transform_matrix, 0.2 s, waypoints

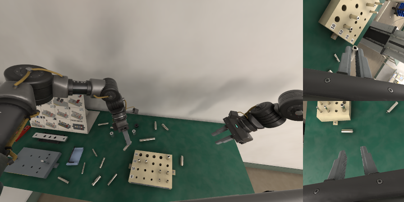R 350 -331 209, 0 58 -82, 100 0 0, 30. L 385 88 166, -65 -24 -72, -69 -21 70, 11. Base. Camera 130 -7 725, 68 -5 -73, -8 -100 0
right matrix: 0.004 1.000 0.001 0.350 0.816 -0.004 0.578 -0.331 0.578 -0.001 -0.816 0.209; gripper: 0.030
left matrix: 0.315 -0.688 -0.654 0.385 -0.948 -0.206 -0.241 0.088 0.031 0.696 -0.718 0.166; gripper: 0.011
base: 0.000 0.000 0.000

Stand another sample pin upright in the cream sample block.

right matrix: 0.004 1.000 0.001 0.350 0.816 -0.004 0.577 -0.330 0.577 -0.001 -0.817 0.209
left matrix: 0.033 -0.720 -0.693 0.366 -0.923 0.244 -0.297 0.055 0.383 0.650 -0.657 0.171; gripper: 0.000
